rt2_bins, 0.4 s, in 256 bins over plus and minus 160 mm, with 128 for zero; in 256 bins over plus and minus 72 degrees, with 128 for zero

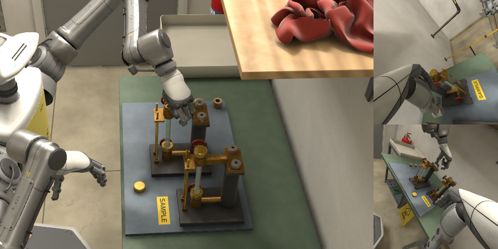R 313 -260 298, 0 0 -100, 79 61 0, 104, tips 9 -10 133, 25 112 135, 7 113 135, -11 113 131. L 550 32 294, 18 4 -98, -59 81 -8, 6, tips 17 -35 122, 18 -67 124, 7 -47 80, -11 -43 71. Base. Camera 640 -1242 1472, -4 73 -68, 99 10 5

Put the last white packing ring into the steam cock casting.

0 128 128 128 128 128 128 0 128 128 128 128 128 128 128 128 128 128 128 128 175 158 125 127 134 94 206 128 134 128 127 121 128 128 128 128 128 128 128 128 128 128
